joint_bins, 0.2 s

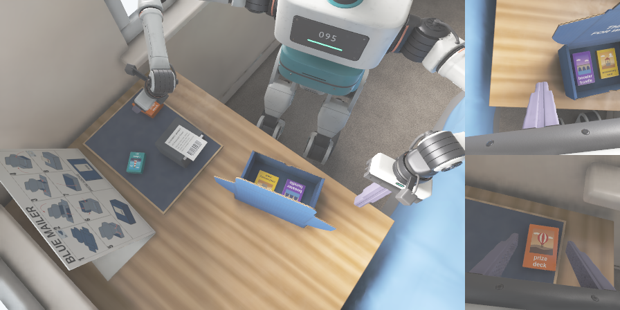R joints 115 65 -123 104 -107 103 -46, 417 -507 64, -9 -57 -82, -99 15 0, 90. L joints 101 56 -80 103 -84 89 -132, 501 239 161, 24 -17 -95, -3 -98 17, 0. Torso joints 238. Base. Camera 778 39 932, -31 -19 -93, -42 91 -5

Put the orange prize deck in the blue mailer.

125 127 130 127 128 128 129 180 128 128 128 128 128 128 128 0 128 128 128 128
